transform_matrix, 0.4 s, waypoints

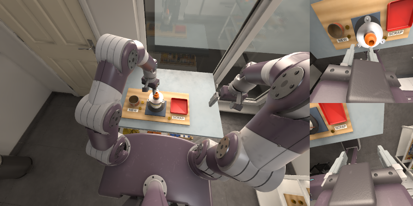R 332 -295 363, 0 0 -100, 0 -100 0, 94. L 445 87 260, 1 0 -100, -38 -93 -1, 40. Base. Head 7 60. Camera 7 7 882, 49 6 -87, 12 -99 0
right matrix: 1.000 0.000 -0.001 0.332 0.000 -1.000 0.000 -0.295 -0.001 0.000 -1.000 0.363; gripper: 0.094
left matrix: 0.927 -0.376 0.014 0.445 -0.376 -0.927 0.004 0.087 0.011 -0.009 -1.000 0.260; gripper: 0.040
base: 0.000 0.000 0.000
head: 0.121 1.052

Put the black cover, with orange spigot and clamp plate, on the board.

right matrix: 1.000 0.000 0.000 0.331 0.000 -1.000 0.000 -0.296 0.000 0.000 -1.000 0.363
left matrix: 1.000 -0.006 0.007 0.452 -0.006 -1.000 -0.002 0.054 0.007 0.002 -1.000 0.264
base: 0.000 -0.001 0.000
